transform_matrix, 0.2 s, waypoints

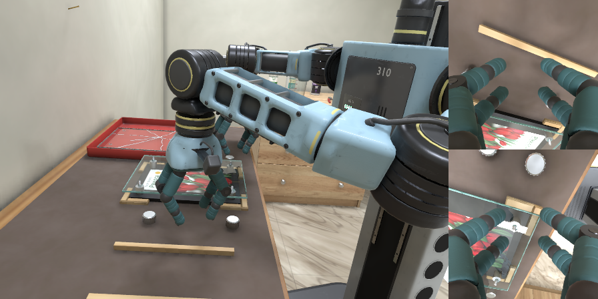R 362 -166 840, 0 0 -100, -100 -5 0, 35, tips 18 -26 131, 19 26 131, -19 26 131, -19 -25 131. L 524 117 841, 0 0 -100, 100 10 0, 35, tips 19 26 131, 19 -26 131, -19 -26 131, -19 26 131. Base. Camera 615 560 1118, -28 -89 -35, -96 27 7
right matrix: 0.052 -0.999 0.002 0.362 -0.999 -0.052 0.001 -0.166 -0.001 -0.002 -1.000 0.840; gripper: 0.035; thumb: 0.018 -0.026 0.131; index: 0.019 0.026 0.131; middle: -0.019 0.026 0.131; ring: -0.019 -0.025 0.131
left matrix: -0.098 0.995 -0.001 0.524 0.995 0.098 0.001 0.117 0.001 -0.001 -1.000 0.841; gripper: 0.035; thumb: 0.019 0.026 0.131; index: 0.019 -0.026 0.131; middle: -0.019 -0.026 0.131; ring: -0.019 0.026 0.131
base: 0.000 0.000 0.000

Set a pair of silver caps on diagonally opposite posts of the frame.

right matrix: 0.050 -0.999 0.003 0.361 -0.999 -0.050 0.001 -0.166 -0.001 -0.003 -1.000 0.840; thumb: 0.018 -0.025 0.131; ring: -0.019 -0.026 0.131
left matrix: -0.098 0.995 0.000 0.524 0.995 0.098 0.001 0.116 0.001 0.000 -1.000 0.841; gripper: 0.036; thumb: 0.019 0.025 0.131
base: 0.017 0.017 -0.106
